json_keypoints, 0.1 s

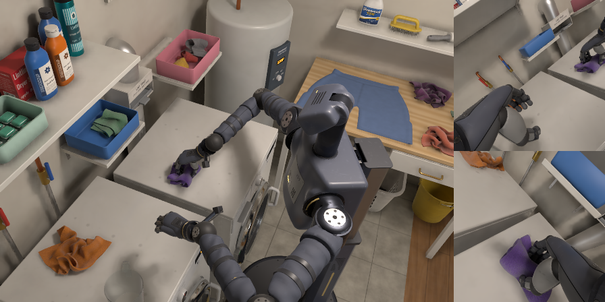R 477 -319 878, 4 -1 -100, 98 -18 4, 36, tips 15 21 124, 21 72 125, 4 72 125, -12 71 122, -28 73 109. L 527 62 1022, 16 -25 -96, -74 61 -28, 45, tips 15 -17 124, 21 -77 125, 4 -77 125, -13 -78 122, -28 -79 109. Base. Camera 479 872 2224, -10 -70 -71, -99 8 6
{"right": {"points": [472.4, -317.9, 997.8, 449.2, -314.0, 876.8, 504.3, -324.2, 878.9], "thumb": [15.0, 21.2, 124.0], "index": [20.9, 72.2, 125.2], "middle": [3.7, 72.5, 124.7], "ring": [-12.4, 71.3, 121.6], "little": [-27.8, 73.3, 109.4]}, "left": {"points": [507.3, 91.7, 1136.7, 502.5, 82.2, 1012.8, 550.7, 42.5, 1031.1], "thumb": [14.9, -17.0, 123.9], "index": [21.1, -77.1, 125.2], "middle": [3.6, -77.0, 125.0], "ring": [-12.6, -77.6, 121.6], "little": [-27.8, -79.5, 109.5]}, "base": [0.0, 0.0, 0.000]}

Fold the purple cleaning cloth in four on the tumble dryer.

{"right": {"points": [472.9, -318.5, 996.3, 445.6, -313.8, 875.2, 508.3, -325.4, 877.4], "thumb": [15.0, 17.2, 124.0], "index": [20.9, 78.2, 125.2], "middle": [4.7, 78.5, 125.7], "ring": [-12.4, 80.3, 120.6], "little": [-27.8, 78.3, 109.4]}, "left": {"points": [507.7, 91.7, 1136.6, 502.8, 82.2, 1012.7, 551.1, 42.4, 1031.0], "thumb": [15.0, -16.8, 123.9], "index": [21.0, -76.4, 125.2], "middle": [3.6, -76.7, 124.9], "ring": [-12.6, -77.8, 121.7], "little": [-27.7, -78.9, 109.4]}}
